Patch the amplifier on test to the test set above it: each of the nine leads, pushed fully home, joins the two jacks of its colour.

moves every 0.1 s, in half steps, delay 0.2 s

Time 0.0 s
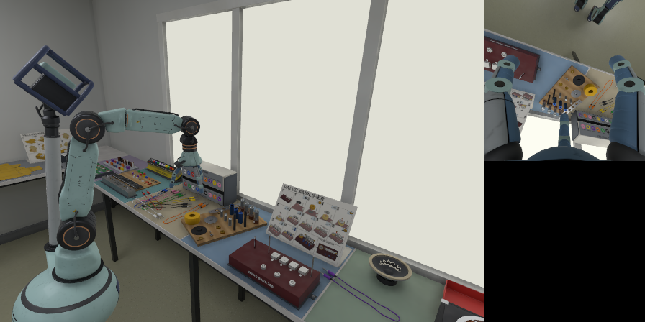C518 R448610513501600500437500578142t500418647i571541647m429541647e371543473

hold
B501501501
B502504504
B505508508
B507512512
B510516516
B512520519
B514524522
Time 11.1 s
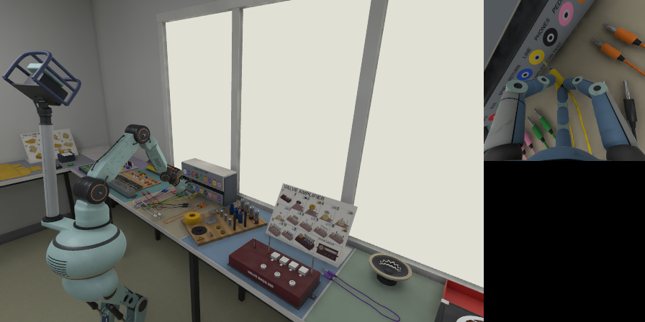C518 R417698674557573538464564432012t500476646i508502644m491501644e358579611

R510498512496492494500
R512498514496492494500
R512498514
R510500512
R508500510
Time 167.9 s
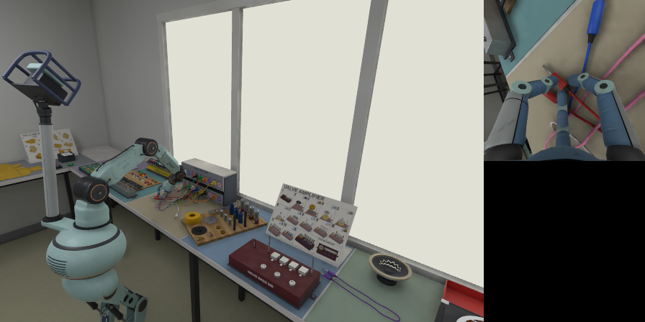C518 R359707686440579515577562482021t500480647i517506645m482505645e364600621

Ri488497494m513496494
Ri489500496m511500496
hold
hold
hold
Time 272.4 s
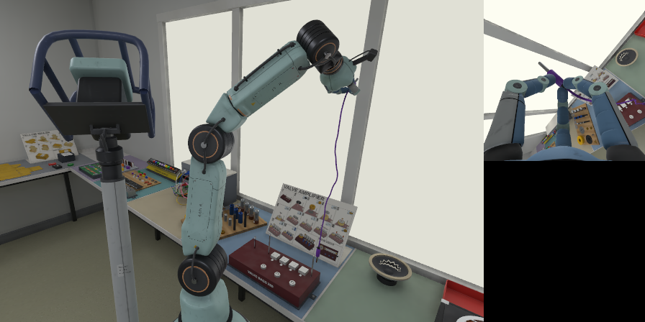C518 R579506457560542568472591469012t500475646i509501644m491501644e481541423

hold
hold
hold
hold
hold
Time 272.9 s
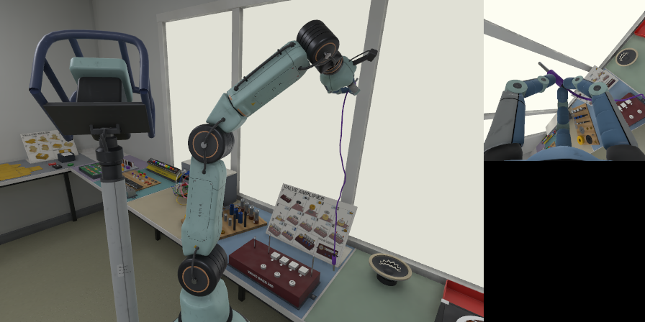C518 R579506457560542568472591469012t500475646i509501644m491501644e481541423

hold
hold
hold
hold
hold
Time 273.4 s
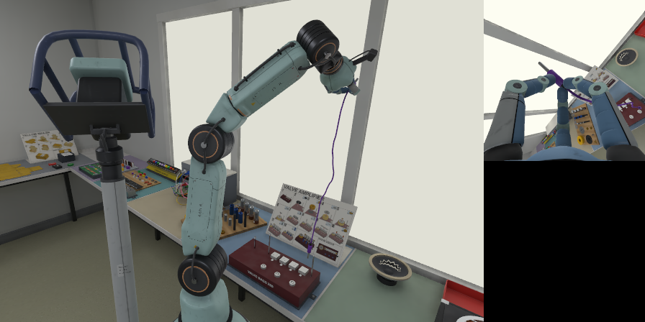C518 R579506457560542568472591469012t500475646i509501644m491501644e481541423

hold
hold
hold
hold
hold
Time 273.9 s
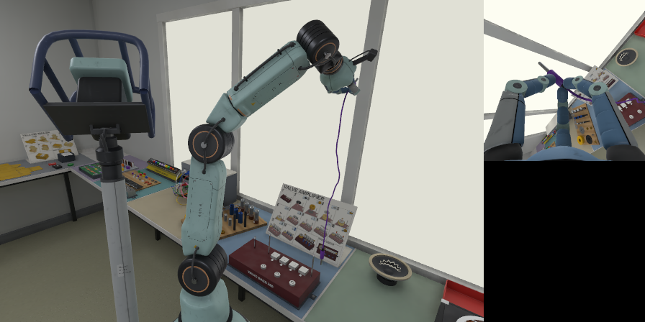C518 R579506457560542568472591469012t500475646i509501644m491501644e481541423

hold
hold
hold
hold
hold
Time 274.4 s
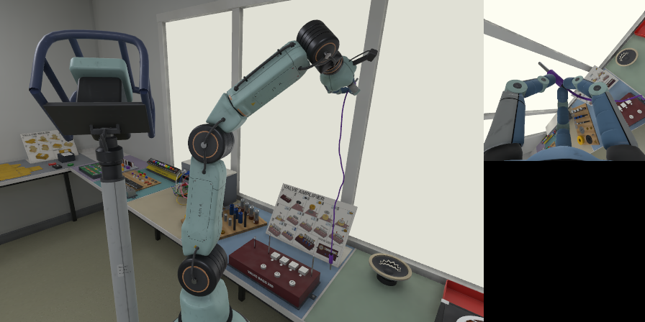C518 R579506457560542568472591469012t500475646i509501644m491501644e481541423

hold
hold
hold
hold
hold
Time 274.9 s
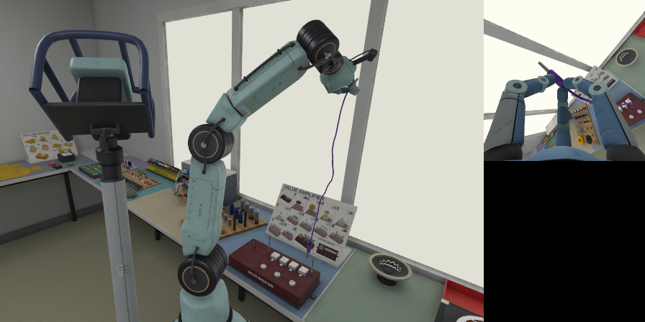C518 R579506457560542568472591469012t500475646i509501644m491501644e481541423

hold
hold
hold
hold
hold
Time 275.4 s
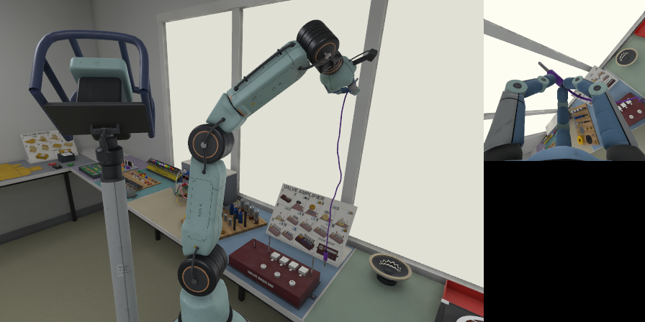C518 R579506457560542568472591469012t500475646i509501644m491501644e481541423

hold
hold
hold
hold
hold
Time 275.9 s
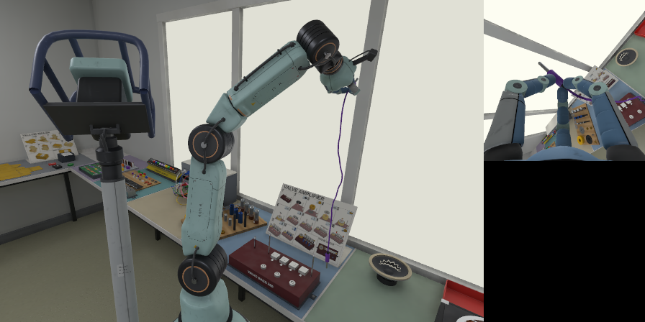C518 R579506457560542568472591469012t500475646i509501644m491501644e481541423

hold
hold
hold
hold
hold
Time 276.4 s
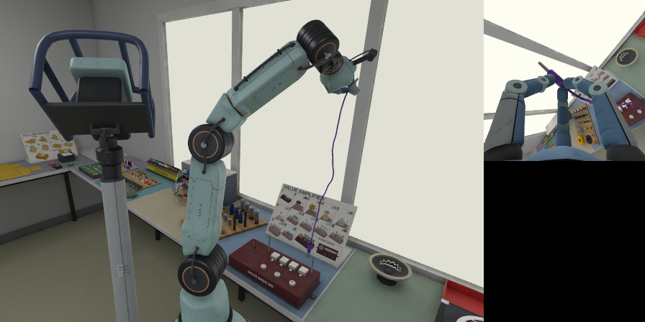C518 R579506457560542568472591469012t500475646i509501644m491501644e481541423

hold
hold
hold
hold
hold
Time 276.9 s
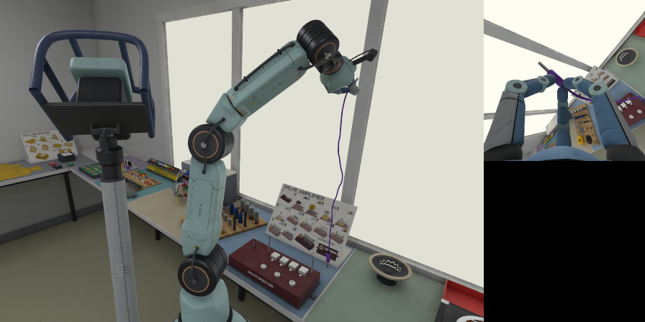C518 R579506457560542568472591469012t500475646i509501644m491501644e481541423

B502501500
B505503500
B508506500
B512508500
B516511500
